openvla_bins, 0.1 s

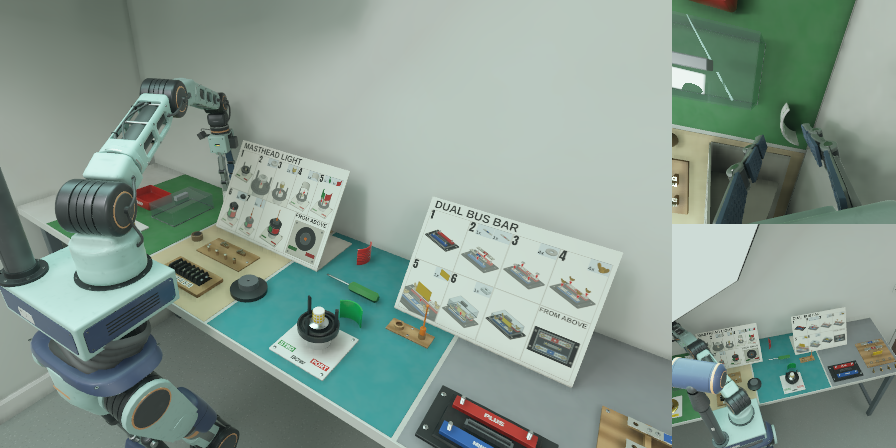R -385 -154 1510, 5 87 48, 10 -49 87, 62. Base. Camera 712, 4 -87 -49

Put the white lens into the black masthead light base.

127 132 130 128 126 127 115 128 128 128
